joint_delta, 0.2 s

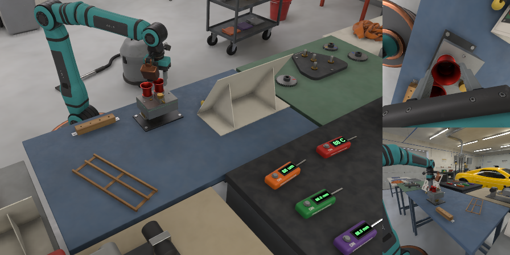R joints -56 -10 104 0 85 82, 343 412 170, 1 0 -100, 45 89 1, 53. Base. Camera 1762 332 1030, -77 12 -62, 16 99 0

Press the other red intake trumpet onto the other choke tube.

R502502496504508498515 B500500500
